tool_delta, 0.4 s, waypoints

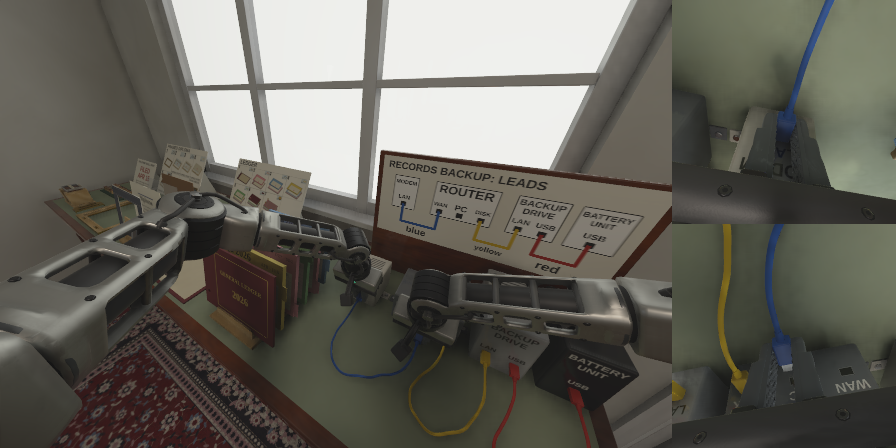R 189 474 313, 17 95 27, -85 0 53, 15. L 67 474 434, 15 96 24, -85 0 53, 15. Base. Camera 522, 0 50 87, 100 0 0

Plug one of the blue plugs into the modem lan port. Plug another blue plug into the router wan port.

R500500500500500500485 L500500500500500500513 B500500500
